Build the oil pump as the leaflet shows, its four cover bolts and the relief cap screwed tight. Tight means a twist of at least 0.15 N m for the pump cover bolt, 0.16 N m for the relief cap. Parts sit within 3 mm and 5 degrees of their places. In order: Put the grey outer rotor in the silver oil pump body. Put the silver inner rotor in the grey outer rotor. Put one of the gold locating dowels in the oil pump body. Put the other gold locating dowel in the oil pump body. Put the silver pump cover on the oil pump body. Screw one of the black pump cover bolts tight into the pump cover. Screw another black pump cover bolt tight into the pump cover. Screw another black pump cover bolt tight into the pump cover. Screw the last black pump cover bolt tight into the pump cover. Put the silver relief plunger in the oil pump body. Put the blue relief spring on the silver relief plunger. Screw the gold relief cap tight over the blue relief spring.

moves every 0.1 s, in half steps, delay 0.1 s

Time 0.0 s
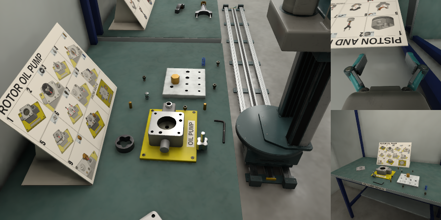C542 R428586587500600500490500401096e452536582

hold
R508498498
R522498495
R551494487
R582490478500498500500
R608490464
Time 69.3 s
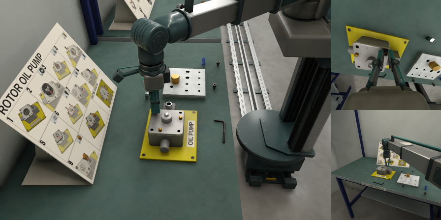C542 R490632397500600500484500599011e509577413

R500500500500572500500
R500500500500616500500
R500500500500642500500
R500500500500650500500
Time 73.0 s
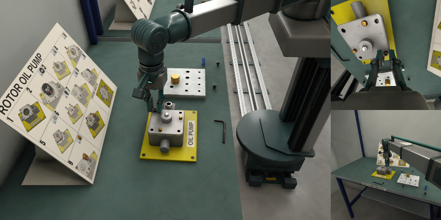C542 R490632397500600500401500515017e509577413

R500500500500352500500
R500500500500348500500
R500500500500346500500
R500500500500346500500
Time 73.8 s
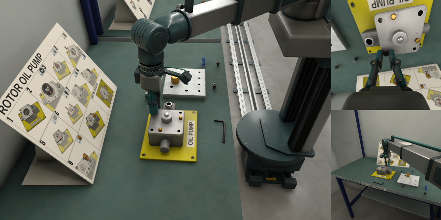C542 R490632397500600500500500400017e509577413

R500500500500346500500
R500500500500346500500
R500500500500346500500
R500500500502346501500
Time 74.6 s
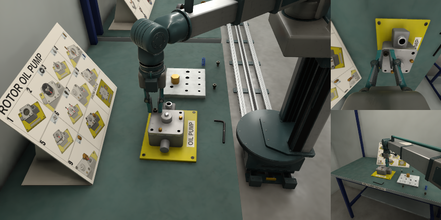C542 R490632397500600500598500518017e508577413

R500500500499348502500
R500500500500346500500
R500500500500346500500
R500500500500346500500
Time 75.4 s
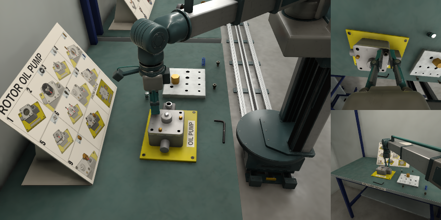C542 R490632397500600500486500599017e508577413

hold
hold
hold
hold
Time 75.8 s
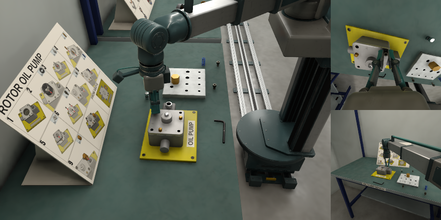C542 R490632397500600500484500599011e508577413

R500500500500508500500
R500500500500550500500
R500500500500596500500
R500500500500632500500
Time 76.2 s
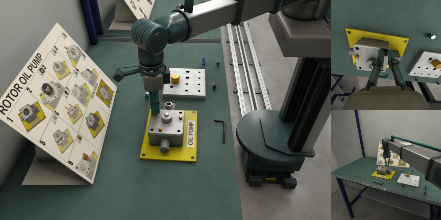C542 R490632397500600500506500600011e508577413

R500500500500648500500
R500500500500652500500
R500500500500654500500
R500500500500652500500
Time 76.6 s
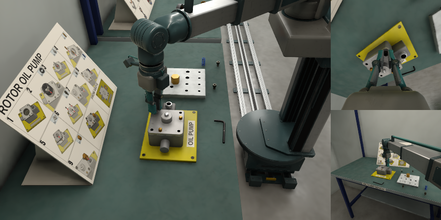C542 R490632397500600500579500562011e509577413

R500500500500652500500
R500500500500652500500
R500500500500654500500
R500500500500654500500
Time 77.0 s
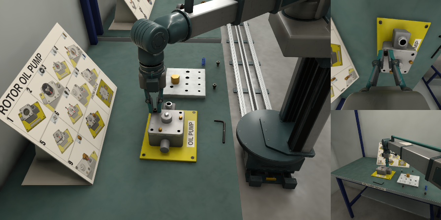C542 R490632397500600500598500480011e509577413

R500500500500654500500
R500500500500654500500
R500500500498654499500
R500500500498654499500
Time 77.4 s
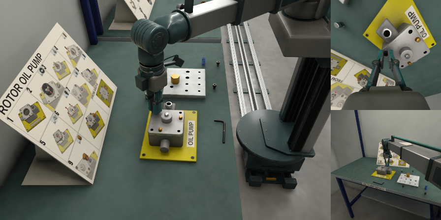C542 R490632397500600500547500412011e509577413

R500500500498654499500
R500500500500652500500
R500500500500652500500
R500500500500652500500
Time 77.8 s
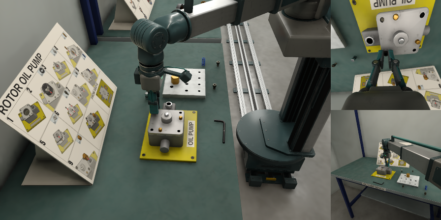C542 R490632397500600500463500407011e508577413

R501500498500654500500
R501500498500654500500
R501500498500654500500
R500500500500654500500
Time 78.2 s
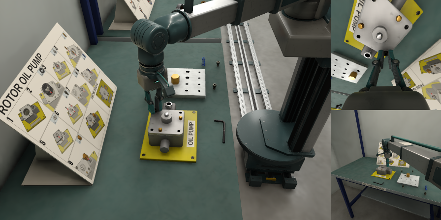C542 R490632397500600500405500469011e509577413

R500500500500646500500
R500500500500604500500
R500500500500558500500
hold
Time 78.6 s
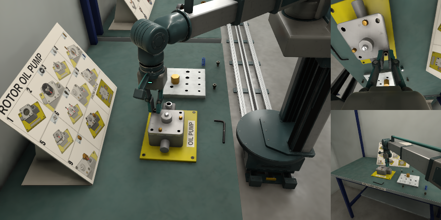C542 R490632397500600500406500533011e508577413

hold
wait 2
R500500500500500500510
R500500500500500500506
hold
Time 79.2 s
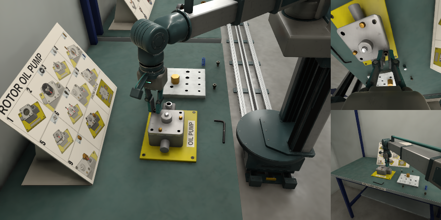C542 R490632397500600500407500536012e508577413

hold
R500500500500474500500
R500500500500428500500
R500500500500382500500
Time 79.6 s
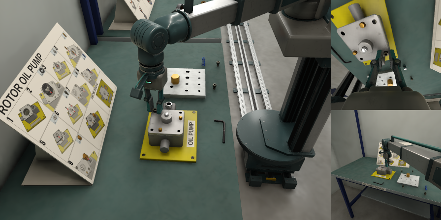C542 R490632397500600500405500530017e508577413

R500500500500358500500
R500500500500350500500
R500500500500348500500
R500500500500346500500
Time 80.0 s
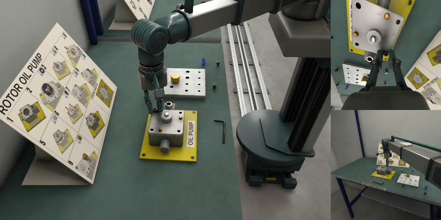C542 R490632397500600500411500454017e509577413

R500500500500346500500
R500500500500346500500
R500500500500346500500
R500500500500346500500
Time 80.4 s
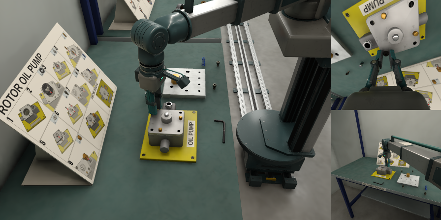C542 R490632397500600500478500402017e509577413

R500500500500348500500
R500500500500348500500
R500500500500348500500
R500500500500346500500
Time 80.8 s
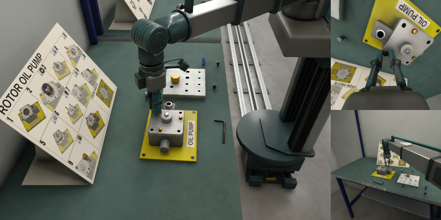C542 R490632397500600500561500421017e509577413

R500500500502346501500
R500500500502346501500
R501500498500346500500
R501500498500346500500
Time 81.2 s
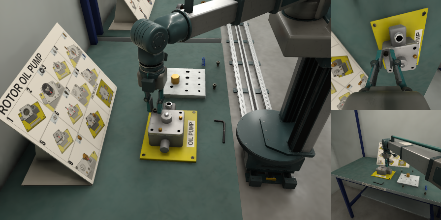C542 R490632397500600500600500496017e509577413

R500500500500346500500
R500500500500348500500
R500500500500348500500
R500500500500348500500
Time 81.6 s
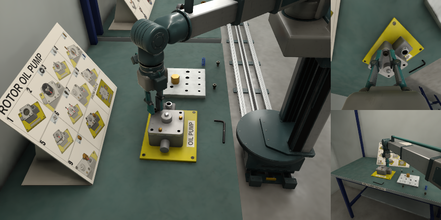C542 R490632397500600500568500574017e508577413

R500500500500346500500
R500500500499372502500
R500500500499418502500
R500500500500464500483
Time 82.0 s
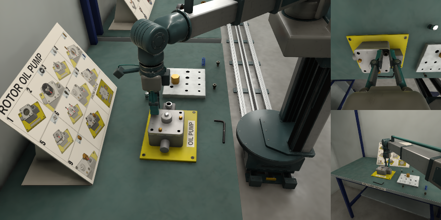C542 R490632397500600500493500600017e509577413

R500500500500490500500
hold
hold
hold
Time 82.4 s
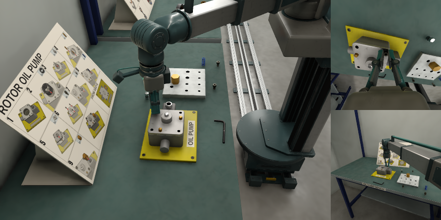C542 R490632397500600500484500599011e509577413

hold
hold
hold
R500500500500548500500
R500500500500598500500
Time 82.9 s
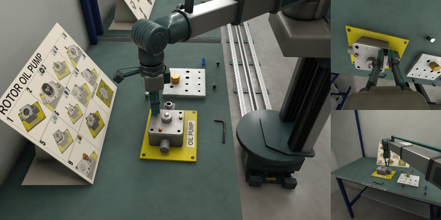C542 R490632397500600500488500599011e509577413

R500500500500638500500
R500500500500650500500
R500500500500652500500
R500500500500652500500
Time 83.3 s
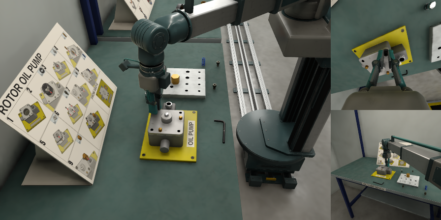C542 R490633397500600500564500577011e509577413

R500500500498654499500
R500500500498654499500
R500500500498654499500
R500500500500654500500
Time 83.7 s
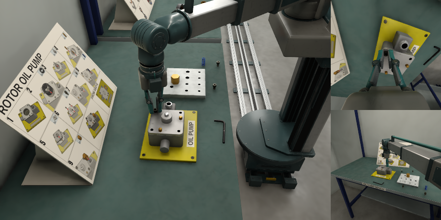C542 R490633397500600500600500501011e509577413

R500500500500654500500
R500500500500654500500
R500500500500654500500
R500500500498654499500
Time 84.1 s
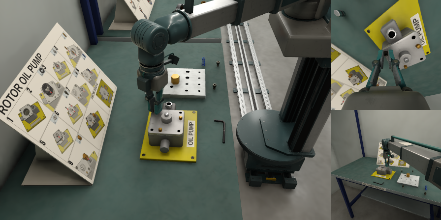C542 R490633397500600500565500424011e509577413

R500500500498654499500
R500500500498654499500
R500500500500654500500
R500500500500654500500
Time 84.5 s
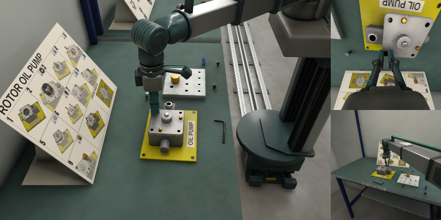C542 R490633397500600500483500402011e509577413

R500500500500654500500
R500500500498654499500
R500500500498654499500
R500500500498646499500
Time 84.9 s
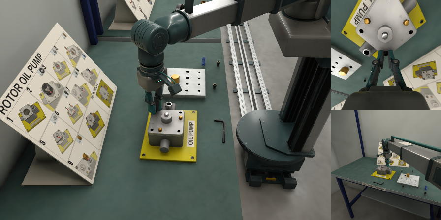C542 R490633397500600500413500450011e508578413

R501500498500606500500
hold
hold
R500500500500506500500
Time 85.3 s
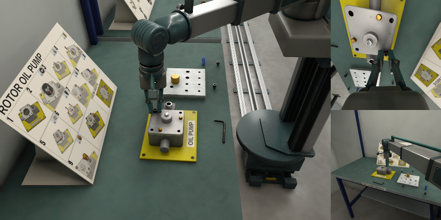C542 R490633397500600500400500493012e509577413

hold
hold
hold
R500500500500500500510
R500500500500500500506
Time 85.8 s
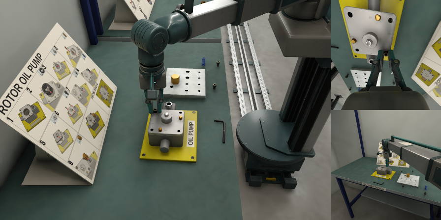C542 R490633397500600500400500494012e509577413

hold
hold
hold
hold
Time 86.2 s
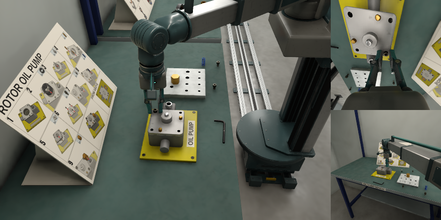C542 R490633397500600500400500494018e509577413

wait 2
R499488502
R499476509500494500500
R493468538500468500500
R486472571500438500500
R479488605500410500500
